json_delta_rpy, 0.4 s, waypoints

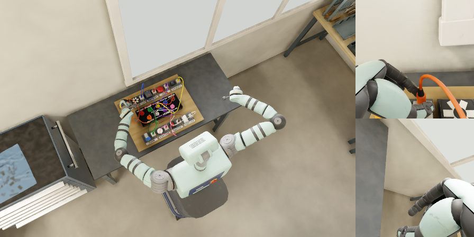R 360 -497 1061, -16 -20 -97, 76 -65 0, 11, tips 13 23 105, 13 56 106, 5 37 62. L 711 163 882, 26 -54 -80, -90 -44 1, 7, tips 20 -27 103, 14 -55 105, 5 -38 53. Base. Camera -69 322 2694, 26 -22 -94, -47 -88 7

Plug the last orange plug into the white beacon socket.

{"right": {"position": {"x": 0.0, "y": 0.1, "z": -0.3}, "grip": 0.13, "thumb": {"thumb_x": -0.1, "thumb_y": 0.1, "thumb_z": -0.4}, "index": {"index_x": -0.5, "index_y": -0.5, "index_z": -0.8}, "middle": {"middle_x": -0.3, "middle_y": 0.0, "middle_z": -0.7}}, "left": {"position": {"x": 0.1, "y": -1.0, "z": 5.3}, "rotation": {"roll": 2.9, "pitch": 1.4, "yaw": 0.0}, "grip": 0.10, "thumb": {"thumb_x": -2.9, "thumb_y": 0.9, "thumb_z": 1.0}, "index": {"index_x": 0.0, "index_y": 0.2, "index_z": 0.6}, "middle": {"middle_x": 0.0, "middle_y": 1.0, "middle_z": 2.8}}, "base": {"forward": 0.0, "left": 0.1, "turn_left": 0.0}}
